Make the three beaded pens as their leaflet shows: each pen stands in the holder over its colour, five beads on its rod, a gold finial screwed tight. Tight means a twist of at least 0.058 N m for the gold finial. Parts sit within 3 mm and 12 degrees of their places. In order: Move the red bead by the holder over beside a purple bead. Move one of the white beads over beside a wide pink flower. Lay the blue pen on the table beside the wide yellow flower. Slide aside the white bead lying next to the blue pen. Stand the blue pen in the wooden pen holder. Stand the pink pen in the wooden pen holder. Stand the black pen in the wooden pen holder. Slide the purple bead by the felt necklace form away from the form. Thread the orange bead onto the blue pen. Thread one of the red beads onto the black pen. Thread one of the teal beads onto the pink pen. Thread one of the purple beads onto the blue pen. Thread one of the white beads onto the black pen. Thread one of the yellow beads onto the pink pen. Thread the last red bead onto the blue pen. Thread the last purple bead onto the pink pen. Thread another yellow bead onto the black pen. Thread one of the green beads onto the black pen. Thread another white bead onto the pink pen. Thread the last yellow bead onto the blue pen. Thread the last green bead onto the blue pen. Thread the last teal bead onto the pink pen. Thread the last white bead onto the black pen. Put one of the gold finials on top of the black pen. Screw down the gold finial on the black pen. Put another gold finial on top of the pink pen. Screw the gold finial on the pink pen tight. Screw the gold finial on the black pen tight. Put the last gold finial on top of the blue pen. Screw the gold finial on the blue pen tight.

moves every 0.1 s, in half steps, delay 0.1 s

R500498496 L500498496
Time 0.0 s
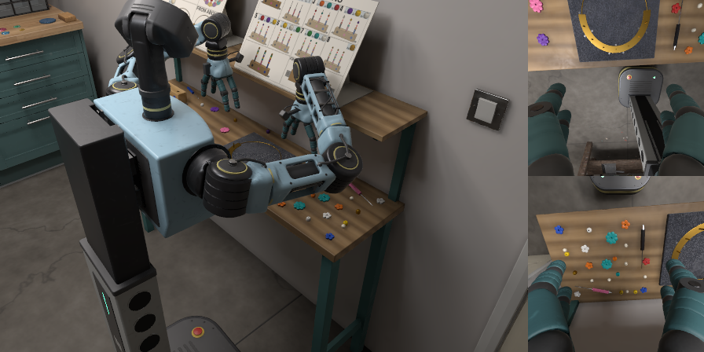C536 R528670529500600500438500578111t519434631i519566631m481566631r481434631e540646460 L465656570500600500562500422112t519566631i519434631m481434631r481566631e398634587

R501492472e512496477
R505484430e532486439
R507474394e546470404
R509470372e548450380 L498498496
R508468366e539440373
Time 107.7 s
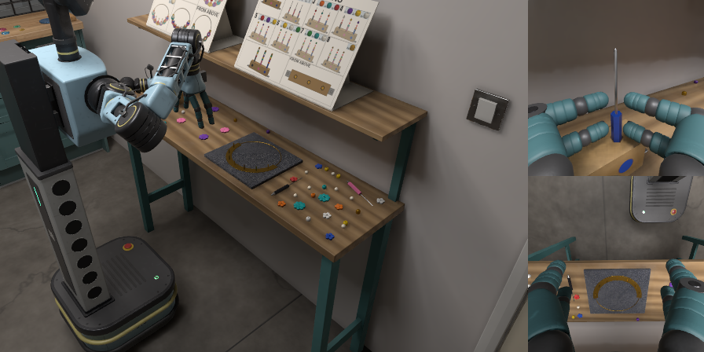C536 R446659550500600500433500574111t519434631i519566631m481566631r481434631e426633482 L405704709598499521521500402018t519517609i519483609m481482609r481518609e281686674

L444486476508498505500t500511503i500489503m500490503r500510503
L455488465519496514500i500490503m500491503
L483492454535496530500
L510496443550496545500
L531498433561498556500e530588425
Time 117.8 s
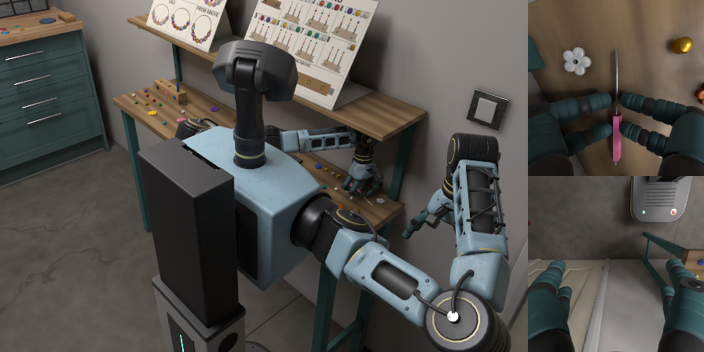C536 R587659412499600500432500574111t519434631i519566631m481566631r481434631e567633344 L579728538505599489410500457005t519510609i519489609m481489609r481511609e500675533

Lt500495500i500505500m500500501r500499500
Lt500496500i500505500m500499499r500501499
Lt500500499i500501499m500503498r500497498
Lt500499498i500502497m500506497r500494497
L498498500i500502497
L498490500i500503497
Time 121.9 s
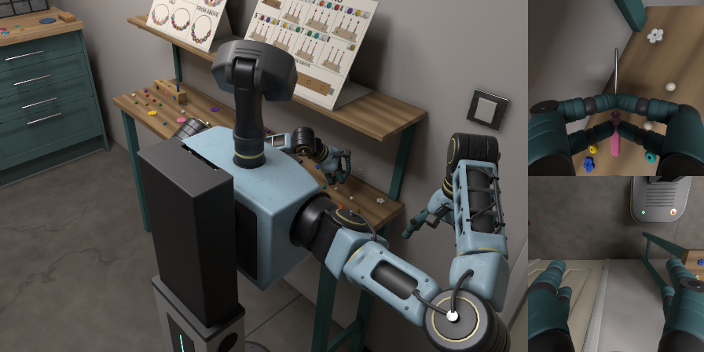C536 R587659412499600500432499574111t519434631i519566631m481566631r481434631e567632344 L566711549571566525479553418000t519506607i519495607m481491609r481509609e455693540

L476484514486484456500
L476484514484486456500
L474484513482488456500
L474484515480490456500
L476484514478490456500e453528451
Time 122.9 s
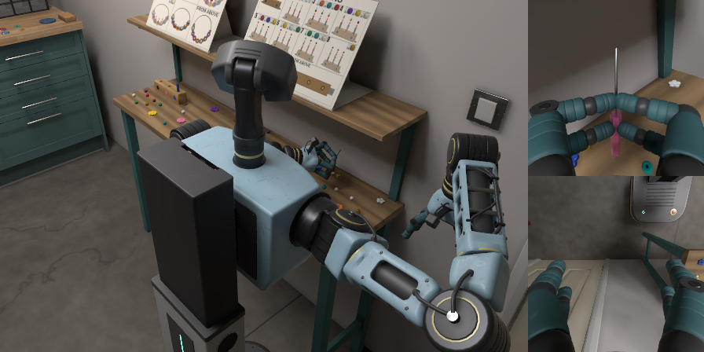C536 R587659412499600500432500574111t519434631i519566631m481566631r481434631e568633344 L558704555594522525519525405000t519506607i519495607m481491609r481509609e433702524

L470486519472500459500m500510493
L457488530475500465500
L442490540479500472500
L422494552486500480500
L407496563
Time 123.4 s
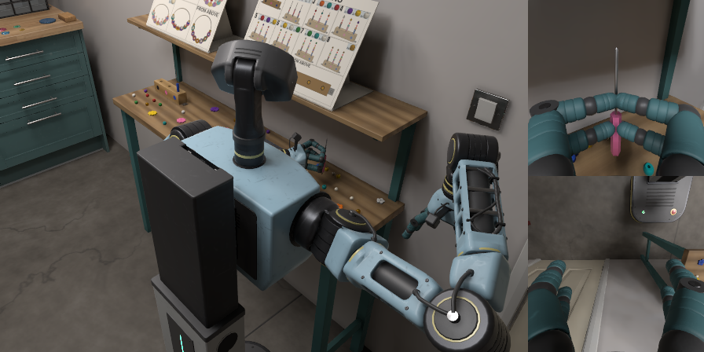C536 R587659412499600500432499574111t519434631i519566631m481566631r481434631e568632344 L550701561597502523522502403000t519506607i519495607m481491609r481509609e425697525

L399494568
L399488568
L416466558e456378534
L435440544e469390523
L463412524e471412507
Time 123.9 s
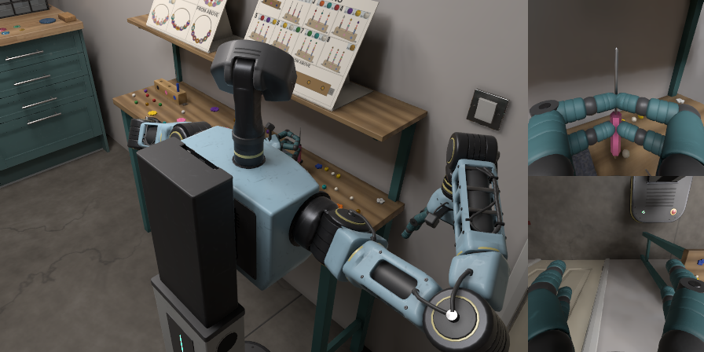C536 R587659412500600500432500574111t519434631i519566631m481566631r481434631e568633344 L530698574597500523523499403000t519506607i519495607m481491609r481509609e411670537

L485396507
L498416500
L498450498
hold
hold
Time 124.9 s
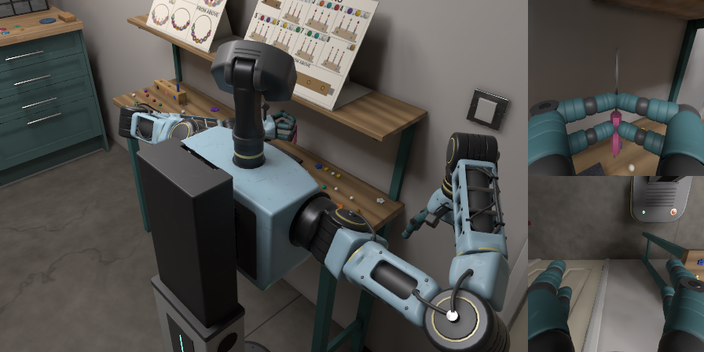C536 R587659412500600500432500574111t519434631i519566631m481566631r481434631e568633344 L527682576597500523523500403000t519506607i519495607m481491609r481509609e406659536

hold
B500503500
Lr500490493 B500507500
B499513500
B499518500
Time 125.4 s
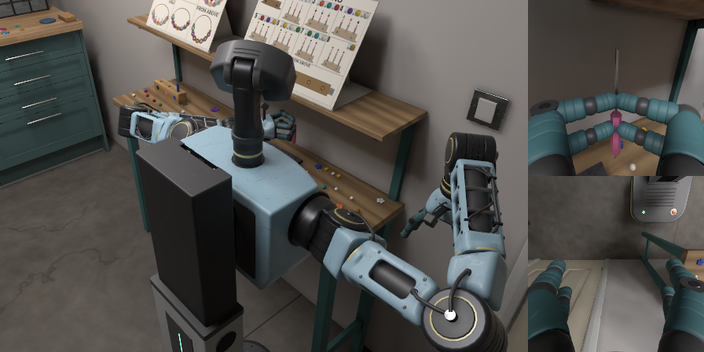C536 R586660414499600500432499574111t519434631i519566631m481566631r481434631e566633346 L526682578597500523523500403000t519506607i519495607m481491609r481508609e404659538

B499524500
B499529500
B498534500
B498538500
B498543500
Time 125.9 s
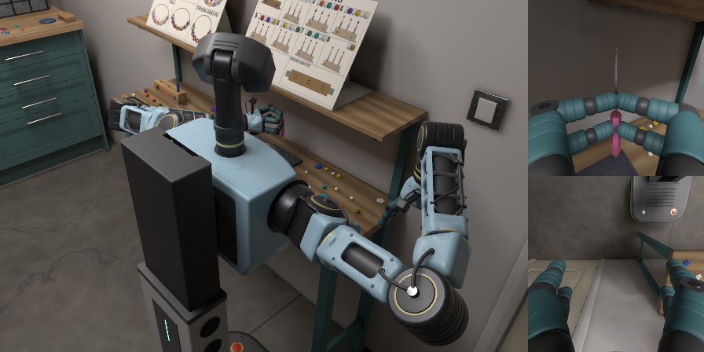C536 R575660424499600500432499574111t519434631i519566631m481566631r481434631e557633354 L515682588597500523523500403000t519506607i519495607m481491610r481508609e396659547

B498548500
B497552500
B497555500
B497558500
B497561500
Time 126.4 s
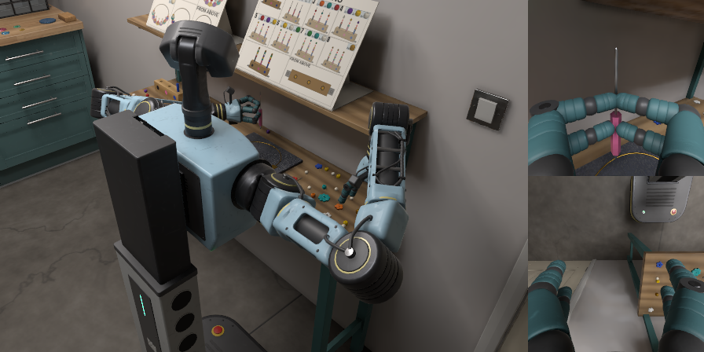C536 R553659445500600500432500574111t519434631i519566631m481566631r481434631e534633377 L494682609597500523523500403000t519506607i519495607m481491610r481508609e372659570

B497564500
B497567500
B497569500
B497571500
B497572500
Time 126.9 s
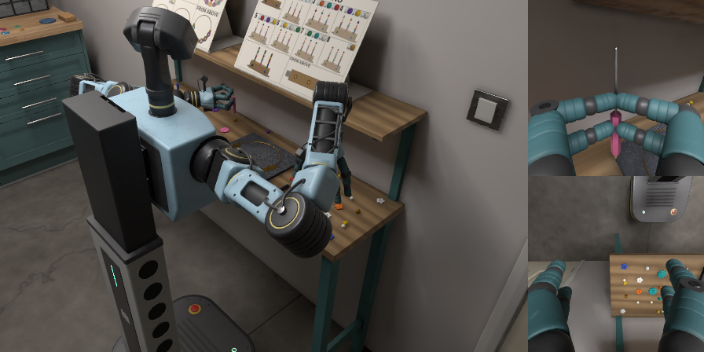C536 R528659471500600500432500574111t519434631i519566631m481566631r481434631e508633402 L468682635597500523523500403000t519506607i519495607m481491610r481508609e347659595

B496572500
B496573500
B497573500
B497572500
B496571500
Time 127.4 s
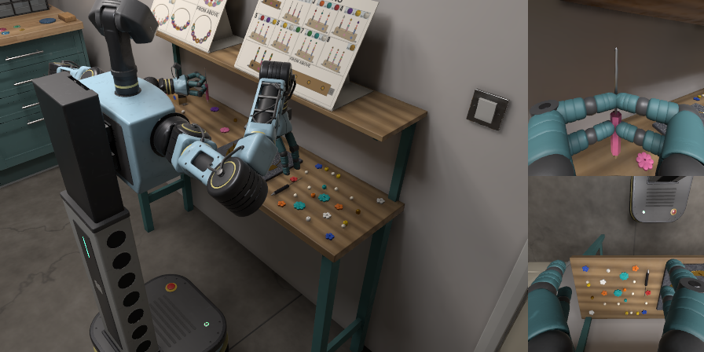C536 R502659495500600500432500574111t519434631i519566631m481566631r481434631e486633424 L443682660597499523523500403000t519506607i519495607m481491610r481508608e324659617

B496571500
B497569500
Lm500511491 B497567500
B497564500
B497561500
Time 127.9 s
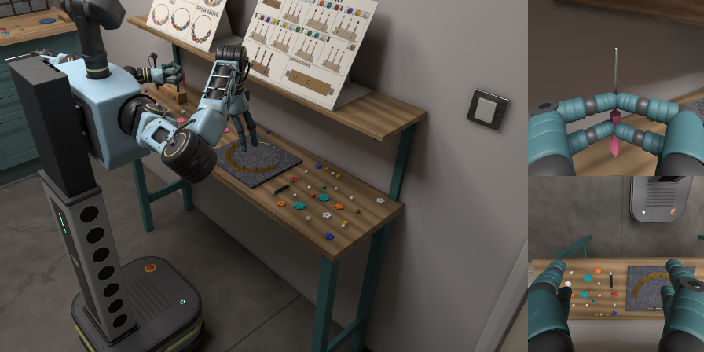C536 R473659524500600500432500574111t519434631i519566631m481566631r481434631e454633456 L414682688597499523523500403000t519506607i519495607m481490611r481506607e293659648

B497558500
B497555500
B498551500
B498547500
B498543500
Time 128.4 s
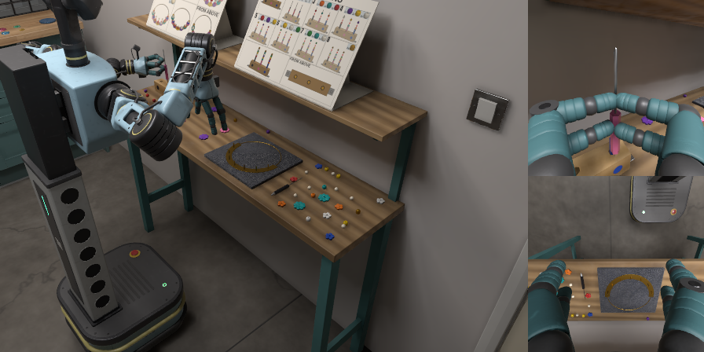C536 R455659543500600500432500574111t519434631i519566631m481566631r481434631e437633472 L395682707597499523523500403000t519506607i519495607m481490611r481506607e276659665

B498538500
B498533500
B499529500
B499524500
B499518500
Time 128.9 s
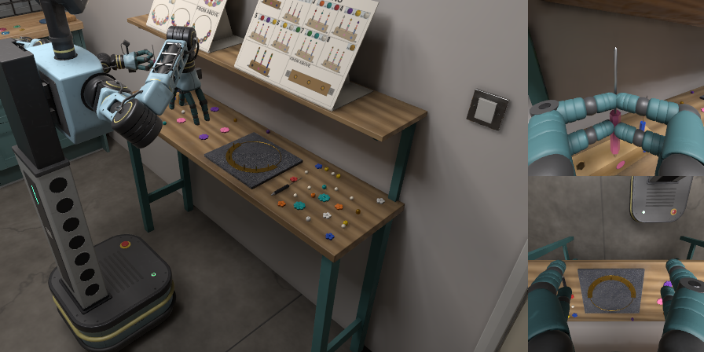C536 R441659555500600500432500574111t519434631i519566631m481566631r481434631e423633486 L382682720597499523522500403000t519506607i519495607m481490611r481506607e262659679

B499512500
B500507500
hold
hold
hold
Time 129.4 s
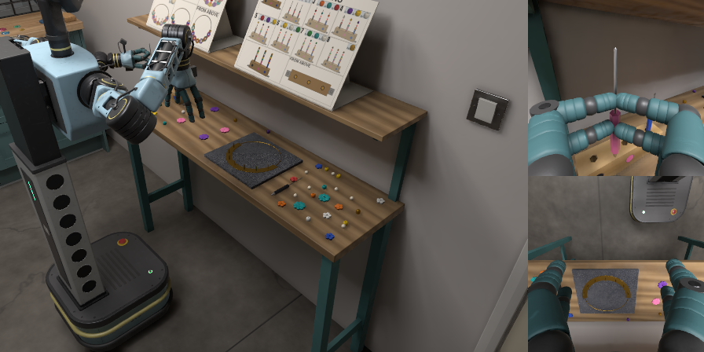C536 R438659559500600500432500574111t519434631i519566631m481566631r481434631e419633490 L378682723597499523523500403000t519506607i519495607m481490611r481506607e257659683

hold
hold
L514506497
L531514495500502500500
L543520496e537506532
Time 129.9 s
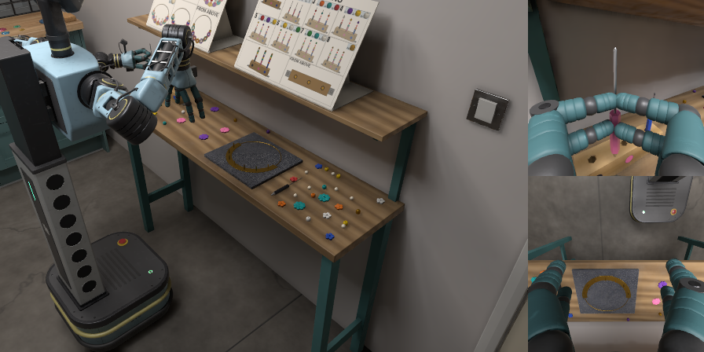C536 R438659559500600500432500574111t519434631i519566631m481566631r481434631e419633490 L381683722598499522522499402000t519506607i519495607m481490611r481506607e259659685

L551528497
L559532496
L559534490500502502500r500493496
L553534489t500495497i500507495
L535534492m500508493
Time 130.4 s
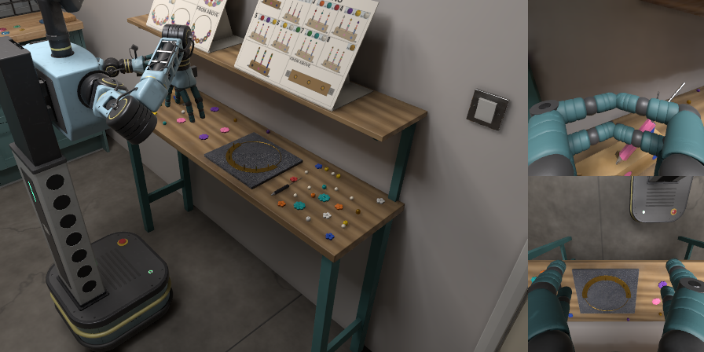C536 R438659559500600500432500574111t519434631i519566631m481566631r481434631e419632490 L391689722598499522522500402000t519506607i519495607m481493609r481504605e266669687

L521530494500502500500
L508522497i500508495
hold
hold
Lm500509493
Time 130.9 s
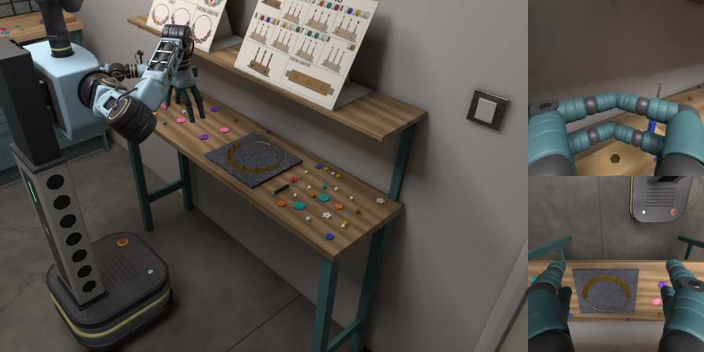C536 R438659559500600500432500574111t519434631i519566631m481566631r481434631e419632490 L395694721598500521521500402000t519505608i519495608m481493609r481504605e270675687

Li500508494
hold
L501502490497494508500t500497497i500506495m500506494r500497498
L507508475494486523500t500505500i500496499m500497498r500505501
L502518464490478541500t500514501i500486501m500487500r500515503e529662376
L492524463484470555500i500484501m500484500r500517503
L485528466480462562500t500512501i500486501m500487501r500515502
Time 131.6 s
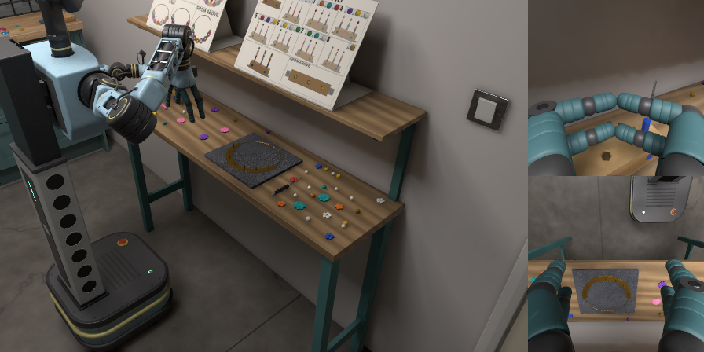C536 R438659559500600500432500574111t519434631i519566631m481566631r481434631e419633490 L397696717595514526527500404010t519514608i519488608m481487608r481512607e274695672

L490530463473458564500r500508501e590578449
L494526457470456561500e597544492
L499524452468458559500t500502500e602522521
L504524442468462553500e595494554
L511530431471470543500e571468576
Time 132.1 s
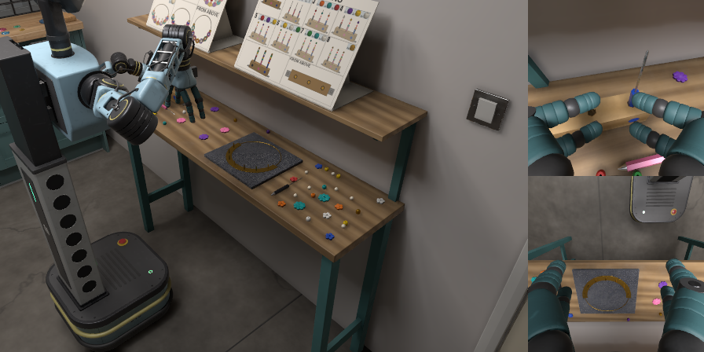C536 R439659559500600500432500574111t519434631i519566631m481566631r481434631e419633490 L395704709570558542552499415030t519523609i519477609m481477609r481523609e292706668

L516538419478476534500e547450587
L522550408e530430596
L522558406493492511500e524416597
L513548431e515430574
Le508454543
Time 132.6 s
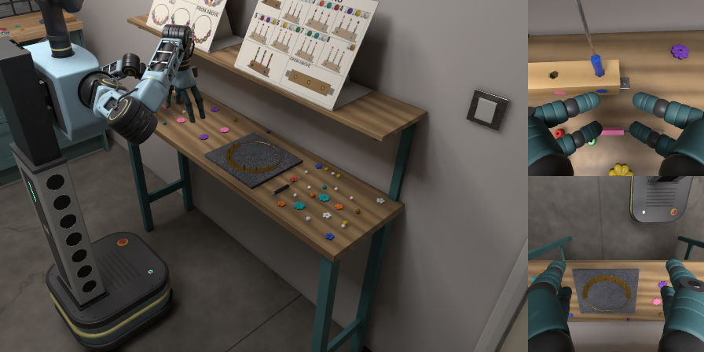C536 R439659558500600500432500574111t519434631i519566631m481566631r481434631e419633490 L399712691552573543563500423031t519523609i519477609m481477609r481523609e300694686

hold
L496506498
hold
hold
L509510509
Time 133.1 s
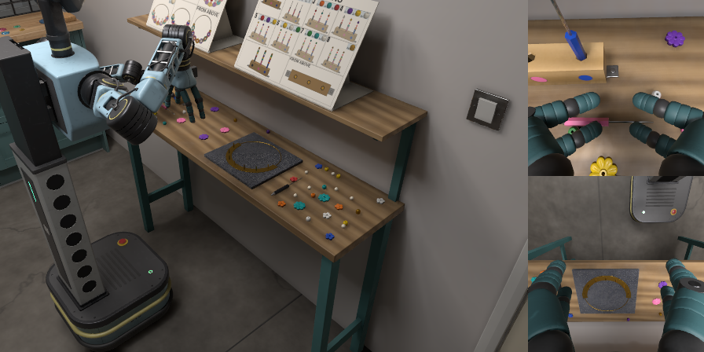C536 R439659558500600500432500574111t519434631i519566631m481566631r481434631e419633490 L399715688552574542564500423031t519523609i519477609m481477609r481523609e300691688

L518520518500502500500
L522528522
L520530520e510496505
L515528514e507492509
L507526509e505488511
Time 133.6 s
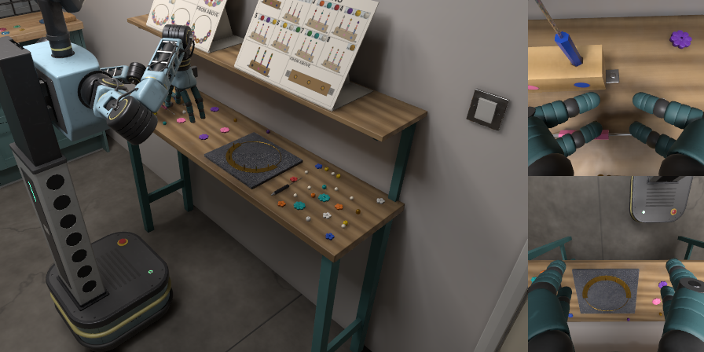C536 R439659558500600500432500574111t519434631i519566631m481566631r481434631e419633490 L403719691552575542563500422031t519523609i519477609m481477609r481523609e301691688

L504522504e503486512
L500522502e501484512
hold
L496508500
L494502495
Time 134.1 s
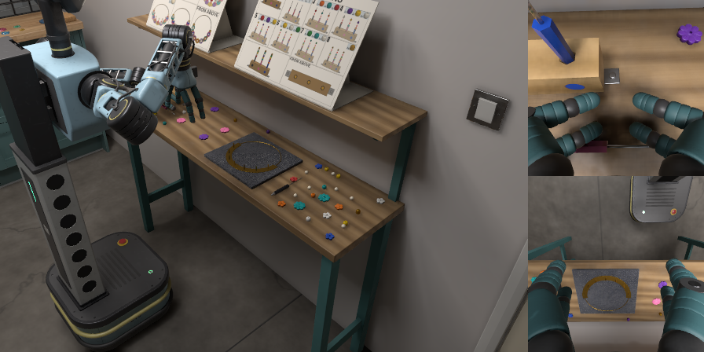C536 R439659558500600500432500574111t519434631i519566631m481566631r481434631e419633490 L404724692552574542563500422031t519523609i519477609m481477609r481523609e302688690

L491500493e495492506
L487500491e495490508
L487498493e493488509
L487500491e493488507
L487500491e495490506
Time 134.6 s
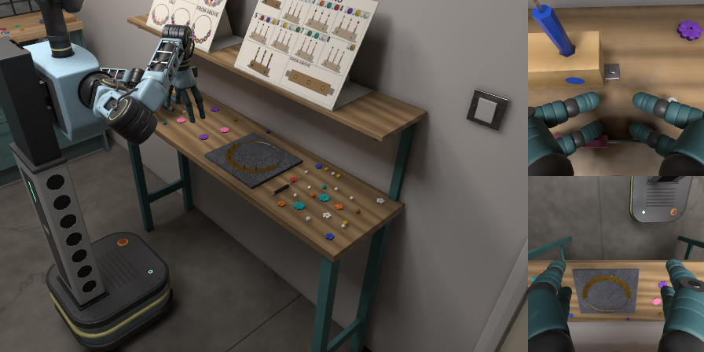C536 R439659558500600500432500574111t519434631i519566631m481566631r481434631e419633490 L402724691552574542563500422031t519523609i519477609m481477609r481523609e301687692

Le497492506
Lm500499500
hold
hold
L492500495m500499501
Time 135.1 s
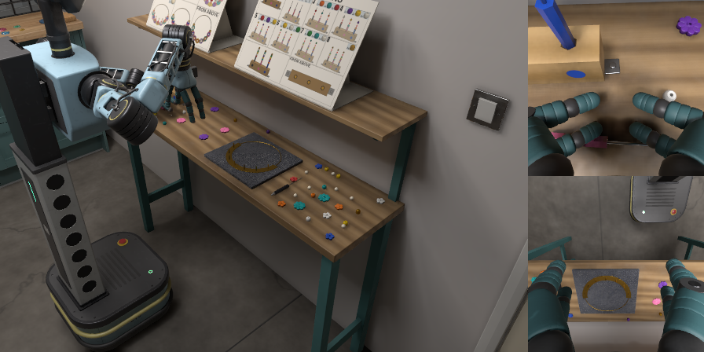C536 R439659558500600500432500574111t519434631i519566631m481566631r481434631e419633490 L401724690552574542563500422031t519523609i519477609m481477609r481523609e300686692

L489500493e495488506
L489500493e495488508
L492498495
L498486500502504502500
L500470500504508504500t500504502i500496502m500496502r500504502
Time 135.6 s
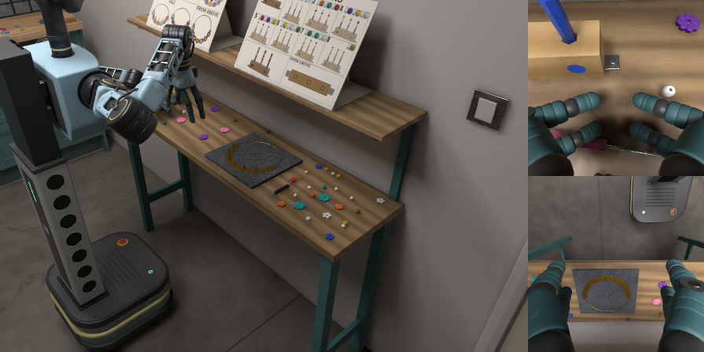C536 R439659558500600500432500574111t519434631i519566631m481566631r481434631e419633490 L400724689552574542563500422031t519523609i519477609m481477609r481523609e300684693

L498466500509522513500t500505504i500495504m500495503r500506504
L494468497514536520500t500504503r500505503
L491476493519550528500
L487482491525562535500
L483486490526568537500
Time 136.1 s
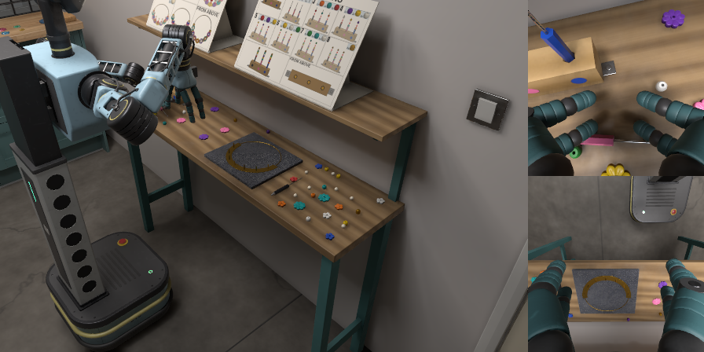C536 R439659558500600500432500574111t519434631i519566631m481566631r481434631e419633490 L400719689551577538548511413040t519528612i519472612m481472612r481528612e300680696

L483488488524572539500
L481488490524572539500
L483488488522574536500
L481488488520576536500
L481488488518576536500
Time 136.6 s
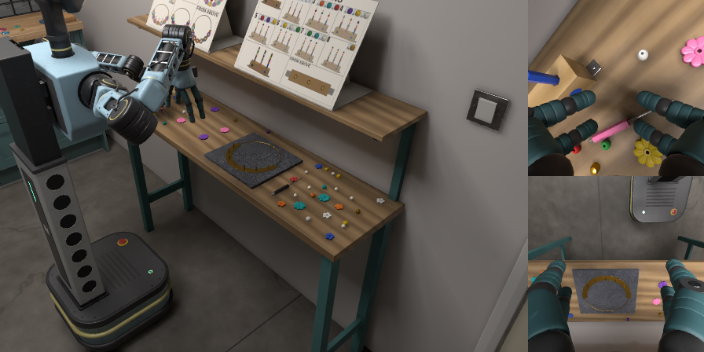C536 R439659558500600500432500574111t519434631i519566631m481566631r481434631e419633490 L396717686546584528494535406040t519528612i519472613m481472612r481528612e300672699

L479488490519578534500
L479488490519578534500
L479488490517578532500
L479490490515574532500
L485492492510554521500
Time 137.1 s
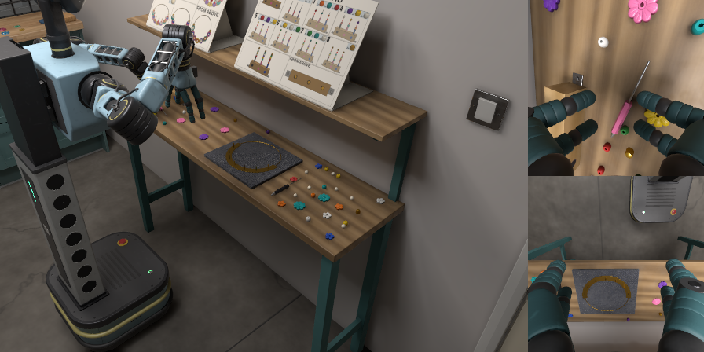C536 R439659558500600500432500574111t519434631i519566631m481566631r481434631e419633490 L392715683536592516434537435040t519528612i519472613m481472612r481528612e300665702

hold
hold
L498500500500502502500
hold
hold
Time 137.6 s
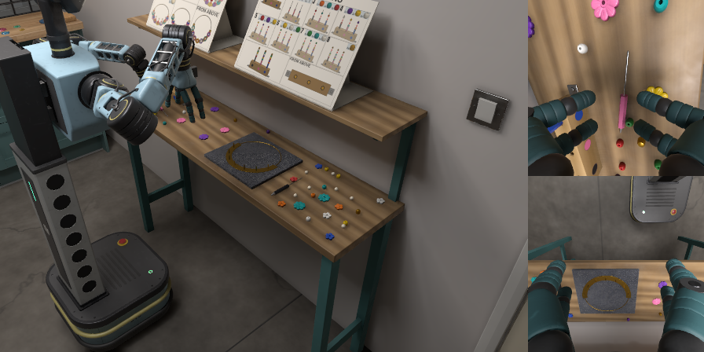C536 R439659558500600500432500574111t519434631i519566631m481566631r481434631e419633490 L390714683532594513421534449040t519528612i519472613m481472612r481528612e301664702

L500514502489502511500t500492497i500508497m500508497r500492497
L502530504479506524500t500498499i500503499m500503499r500497499
L503542506473508531500t500499498i500501498m500502498r500498498
L503546506470508533500t500496498i500500498m500501498r500499498
L502542504473506529500t500498498m500501498
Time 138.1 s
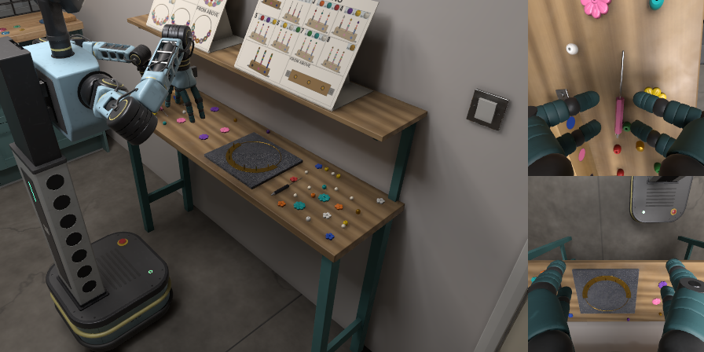C536 R439659558500600500432500574111t519434631i519566631m481566631r481434631e419633490 L391719683520598502416518449034t519525610i519475611m481475611r481524610e307666702

L500540502479506524500t500497499i500502499m500502499r500497499
L498534502486504515500t500498500i500505499m500504500r500496500
L498530500t500498500i500503499m500503499r500498499
L498520500i500503500m500503500r500498500
Lt500498499i500503499m500503499r500497499
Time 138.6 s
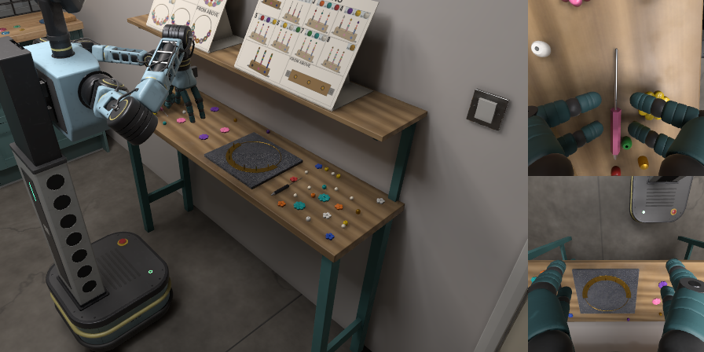C536 R439659558500600500432500574111t519434631i519566631m481566631r481434631e419633490 L391727683506599489413500450025t519520609i519479609m481479609r481521609e312669701

Lt500499500i500501500m500501500r500499500
hold
hold
Lt500495500i500505500m500505500r500496500
hold
Lt500495500i500505500r500495500
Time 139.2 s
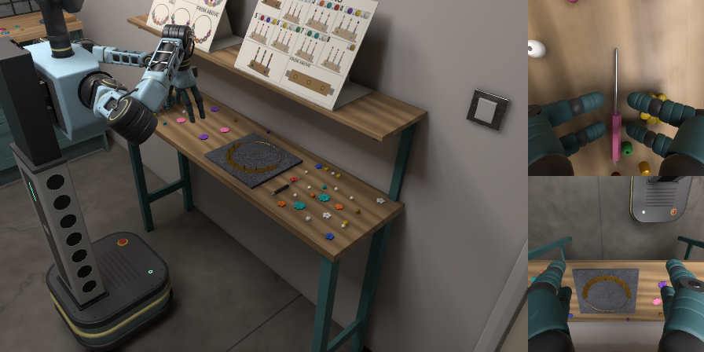C536 R439659558500600500432500574111t519434631i519566631m481566631r481434631e419633490 L391728683506599489413500450016t519516609i519483609m481484609r481517609e312669701

Lt500495500i500505500m500505500r500495500
Lt500495500i500505500m500505500r500496500
Lt500495500i500505500m500505500r500496500
Lt500495500i500505500m500505500r500496500
Lt500495500i500505500m500505500r500496500
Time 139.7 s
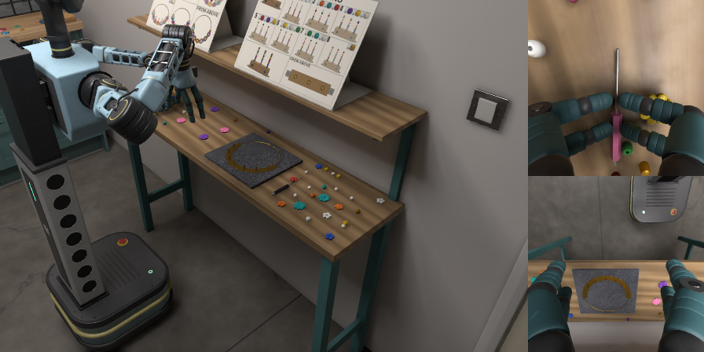C536 R439659558500600500432500574111t519434631i519566631m481566631r481434631e419633490 L391728683506599489413500450004t519509609i519490609m481490609r481512609e312669701

Lt500496500i500505500m500500501r500500501
Lt500500499i500501500m500501500r500499500
Lt500499499i500502498m500503498r500497498
Lt500499498i500503497m500505497r500496497
Lt500498498r500495497
L498492500i500503498m500505497
L498484500t500497498i500504497m500505496r500494496
L498472500m500506496
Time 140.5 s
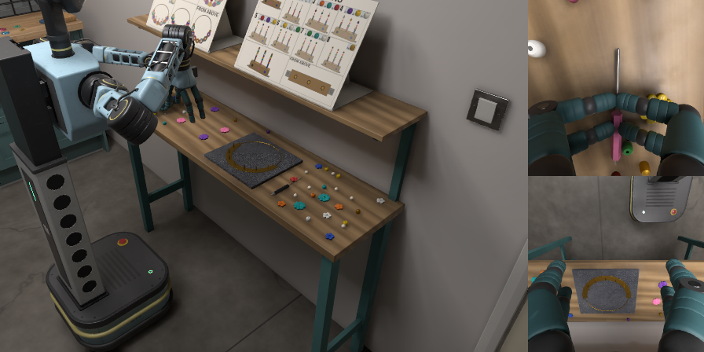C536 R439659558500600500432500574111t519434631i519566631m481566631r481434631e419633490 L391727683506599489413500450000t519506608i519493608m481491609r481510609e312669701

L498468500i500504497
L498474500
hold
hold
hold
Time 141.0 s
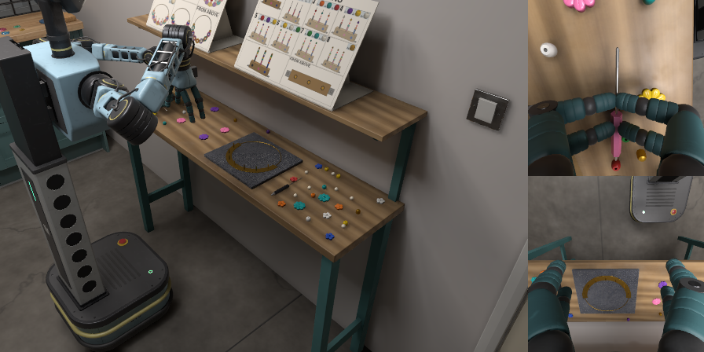C536 R439659558500600500432500574111t519434631i519566631m481566631r481434631e419633490 L391723683506599489413500450000t519505608i519494608m481491609r481510609e312667701

hold
Le502510496
Le501538486
Le502560476
Le503576468
L498500500e508580461
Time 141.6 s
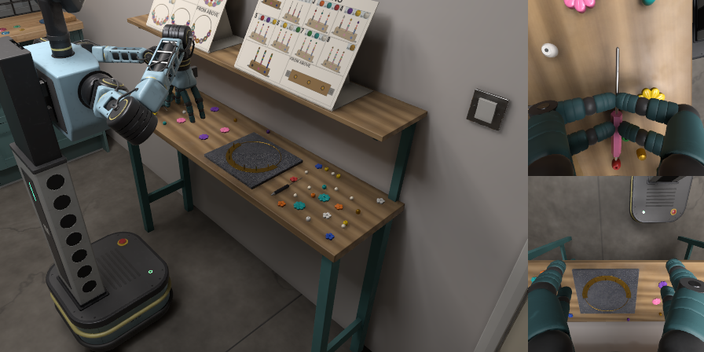C536 R439659558500600500432500574111t519434631i519566631m481566631r481434631e419633490 L391722683506599489413500451000t519505608i519494608m481492609r481510609e312675698

Le511582453
L496498502e513576451
L491484509509496491500
L484464518518492480500e460508498
L479446526521490468500e434482515
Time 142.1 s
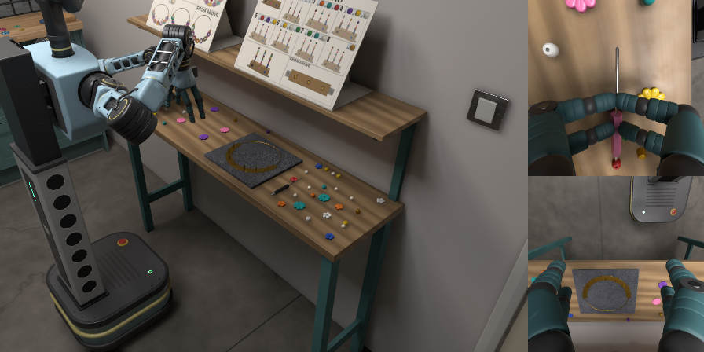C536 R439660558500600500432500574111t519434631i519566631m481566631r481434631e419633490 L391722684507599489413501450000t519505608i519494608m481492609r481510609e312687691

L477438528520490462500
L477438528514490457500
L477438528511490455500
L479440528505490454500
L479442528501490454500
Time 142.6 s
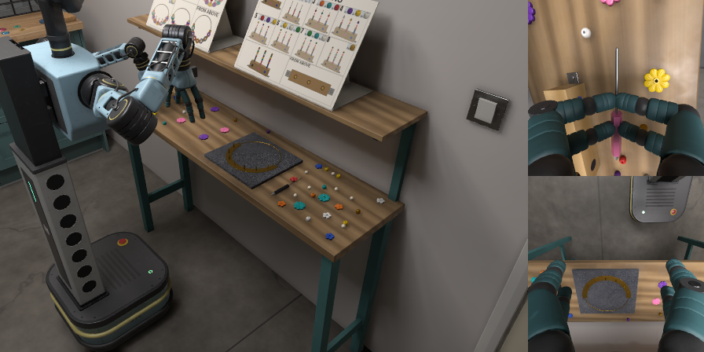C536 R439659558499600500432499574111t519434631i519566631m481566631r481434631e419633490 L387709691537593504423533445000t519505608i519494608m481492609r481510609e292681694

L483450530497486455500
L487458531494482459500
L491468529490478461500e428472481
L493474529488474463500e438478478
L495478530486474464500e445492472
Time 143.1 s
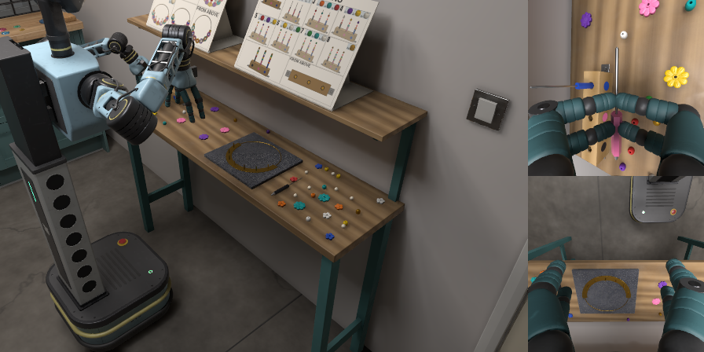C536 R438659559499600500432499574111t519434631i519566631m481566631r481434631e419633490 L385699697562578507443551435000t519505608i519494608m481492609r481510609e275674691

L493480529486474464500e451498469
L493480529484474464500
L493480529482474464500
L495480530482476464500
L495480530480478464500
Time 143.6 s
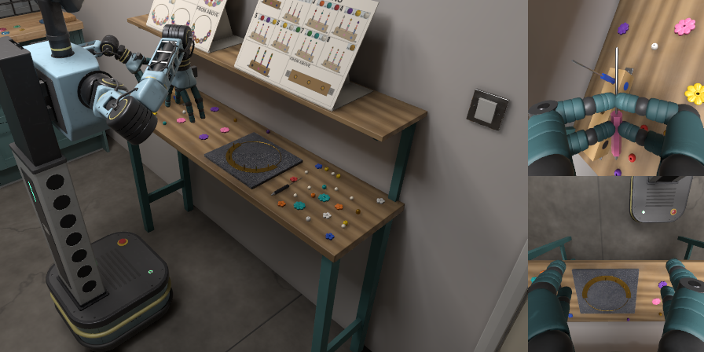C536 R438659559499600500432500574111t519434631i519566631m481566631r481434631e419633490 L384695703577563511467553422000t519505608i519494608m481492609r481510609e268675686

L493482529480478464500
L493482531478478464500
L491482531478480464500
L491480531476482463500
L491480531476484463500
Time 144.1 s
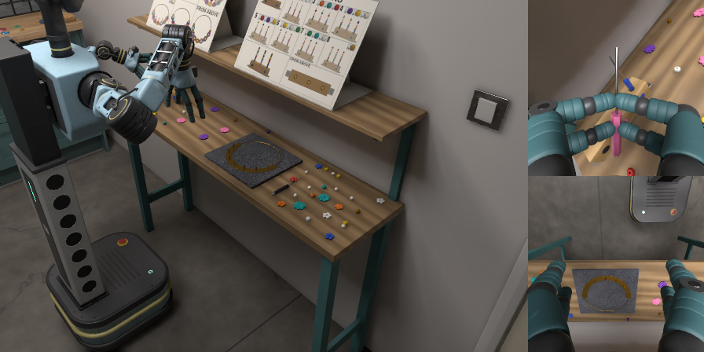C536 R438659559500600500432500574111t519434631i519566631m481566631r481434631e419633490 L384691709588544515493545411000t519505608i519494608m481492609r481510609e264683677

L493480529474486461500
L493482531474486461500
L493482531472488463500
L491482531472488463500
L491482529470490463500
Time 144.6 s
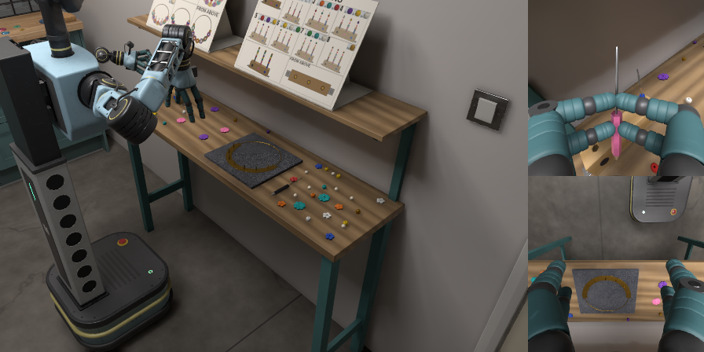C536 R438659559500600500432500574111t519434631i519566631m481566631r481434631e419633490 L382687716596523518512527404000t519505608i519494608m481492609r481510609e264690669

L491482529470492463500
L493482529472496463500
L496486522479498472500
L497492512
hold
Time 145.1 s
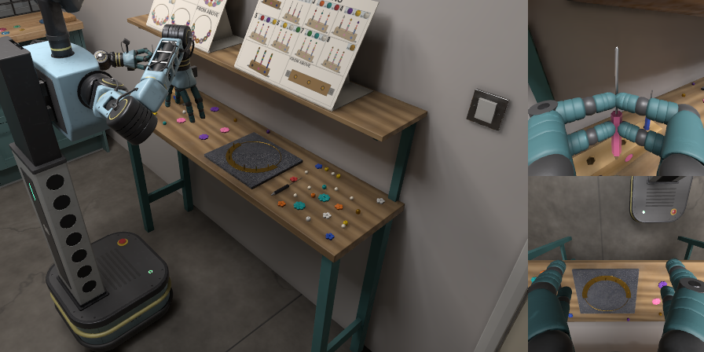C536 R438659559500600500432500574111t519434631i519566631m481566631r481434631e419633490 L381683722598503520520502402000t519505608i519494608m481492609r481510609e270698663

hold
hold
L520510498500498500500
L543522496
L559532496
